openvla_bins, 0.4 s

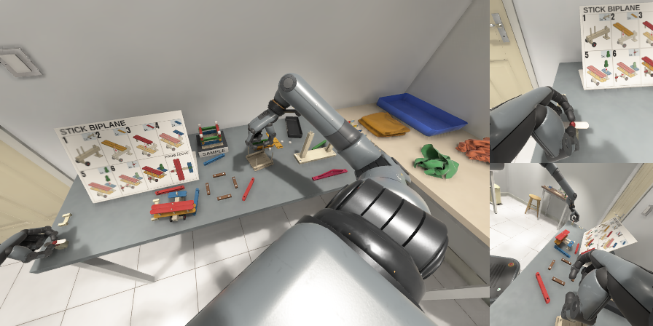R 57 -60 615, 4 78 62, -98 15 -13, 12, tips 17 26 108, 26 67 109, 6 44 75, -13 40 67. L -622 262 537, 46 34 82, 52 64 -56, 1, tips 17 -32 108, 25 -55 110, 6 -44 66, -13 -40 58. Base. Camera 609, 0 -66 -75

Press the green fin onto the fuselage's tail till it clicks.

128 128 128 128 128 128 34 128 128 128 128 128 128 128 128 128 128 128 128 129 120 117 128 128 128 0 128 128 128 128 128 128 128 127 127 128 127 128 128 128 128
